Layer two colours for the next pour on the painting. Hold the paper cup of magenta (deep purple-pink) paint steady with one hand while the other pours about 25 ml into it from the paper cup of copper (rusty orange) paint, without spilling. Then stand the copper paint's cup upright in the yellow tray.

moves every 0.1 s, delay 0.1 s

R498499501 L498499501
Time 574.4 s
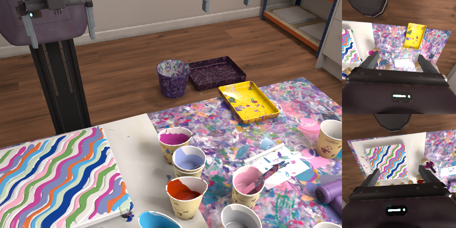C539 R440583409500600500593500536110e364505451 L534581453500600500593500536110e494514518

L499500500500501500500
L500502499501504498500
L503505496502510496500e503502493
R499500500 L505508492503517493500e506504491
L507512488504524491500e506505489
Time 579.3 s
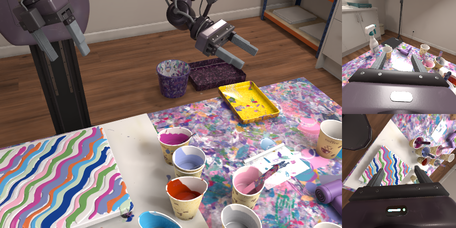C539 R442592406536593495586465462086e343513428 L548604428579526444442501419070e516549536

R501520497508522487500 L484504487499498499500
R502519498508518489500 L484504482500497500500
R501515499506513491500 L486502484500497501500
R500513500505511493500 L487501485500497502500
R498512500506511493500 L484500484500497501500
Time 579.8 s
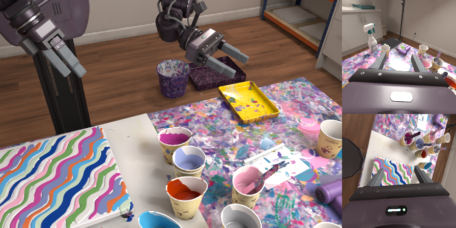C539 R444602404553585492559457431086e333523418 L542607420582525448446499416070e521579534

R499516498507511492500 L481501481501498501500
R500520497508513490500 L479501477501498501500
R500523497509514489500 L478503474501497502500
R500528498511515488500e491526485 L475503470501496502500
R500534498514518486500e491533483 L470505465501496503500
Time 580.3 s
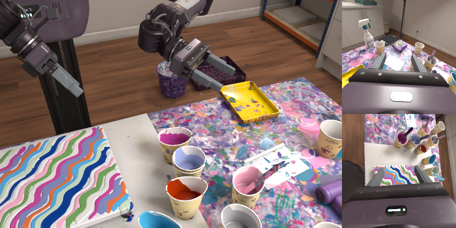C539 R444613403565576490532462413086e328534411 L531609407584530454452499412070e521599518

R500540497516519484500e489542482 L468504462502496503500
R500543497517517484500 L467505462502495503500
R500541498517515485500 L467507463501495503500
R500538498515513486500e489554490 L469509466501495504500
R499529499511510489500e490546495 L470515470502496505500
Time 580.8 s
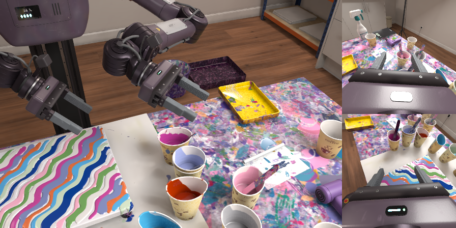C539 R445636401580559488493489401086e323556402 L514613386586536463460500408070e512607486

R499518499507506493500e495528498 L470522475502496506500
R500509500503503496500 L472528480502496507500
R500503501501501499500 L473532482502496508500
L473535484503496508500
L473534484503496508500
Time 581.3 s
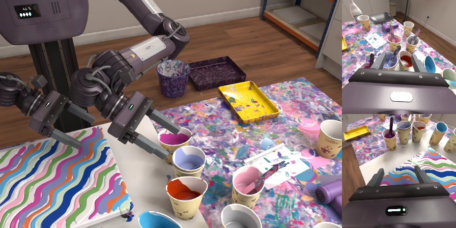C539 R445644400584553487484500401086e320570401 L498628372583548473469500405070e497611467

L475531485502496508500
L477527487502497507500
L483520491501498505500
L489513495501498503500
L495506498500499502500
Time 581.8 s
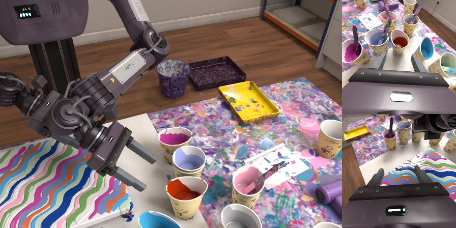C539 R445644400584553487484500401086e320570401 L486643365578559480475500403070e483614458

hold
hold
hold
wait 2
R500499502 L502499501
hold
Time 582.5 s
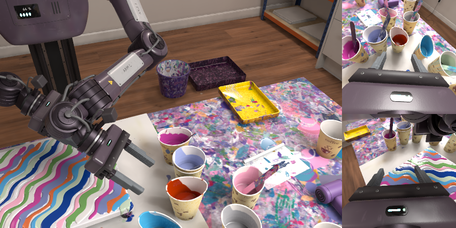C539 R445643400584553487484500401086e320570401 L486644364578560481476500403070e481614457

hold
hold
L503503501
L508508500
L514514498
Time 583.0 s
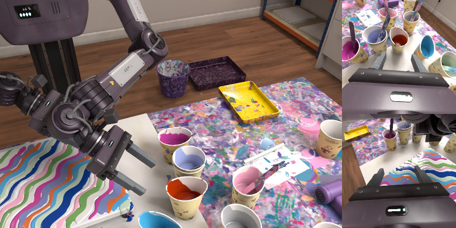C539 R445643400584553487484500401086e320570401 L487645364578560481476500403070e482614457

L518519496
L521520496
L521519496
L520517496e501501499
L518515497
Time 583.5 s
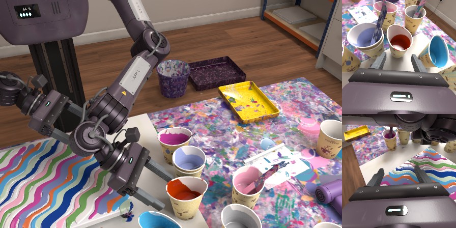C539 R445643400584553487484500401086e320570401 L498656362578560481476500403070e483613458

L516513497
L515511497
L512510498
L510507499
L507505499
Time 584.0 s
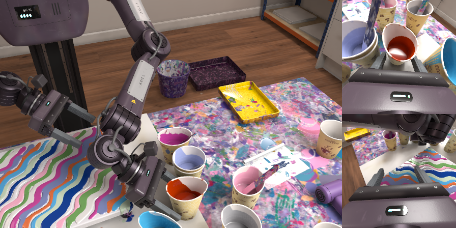C539 R445643400584553487484500401086e320570401 L506663360578560481476500403070e483613457

L505503500
hold
L501499501
L500499501500500500495
hold
hold
